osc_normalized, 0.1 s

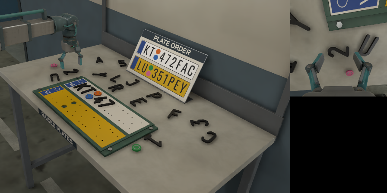R 708 91 35, 0 -1 -100, -100 10 0, 83. Camera -6 -1157 710, 61 60 -51, 73 -68 7

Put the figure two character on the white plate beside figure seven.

[-0.002, 0.003, -0.001, 0.000, 0.000, 0.000, -0.73]
